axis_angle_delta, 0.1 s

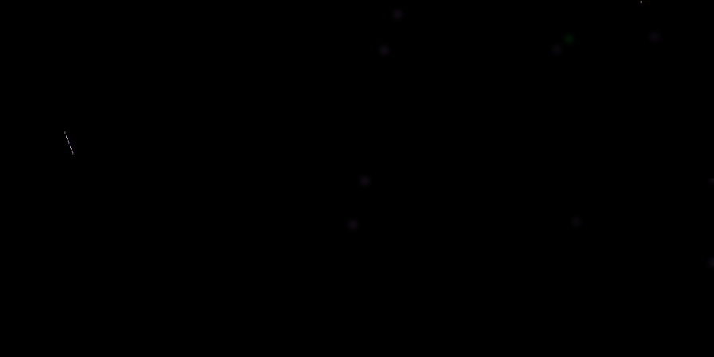R 698 -303 1247, 89 -38 -26, -39 -92 0, 8. L 361 81 1392, 68 -56 -48, -68 -73 -11, 94. Camera 427 -590 1927, 10 33 -94, 90 -44 -6

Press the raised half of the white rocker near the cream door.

right position: -3.1 1.3 0.0; rotation: 0.37 0.93 0.00 5.2; gripper: 4.4
left position: 0.0 0.0 0.0
